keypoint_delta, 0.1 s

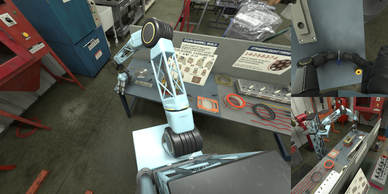R -182 787 656, 20 97 -15, -48 -4 -87, 14, tips 0 -20 158, 30 122 159, 0 18 161, -30 123 159. Base. Camera 1614, 0 83 55, 100 0 0

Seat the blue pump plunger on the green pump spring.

R514495492474505515475505515t500500500i500503497m500500500r500502498 B500500500
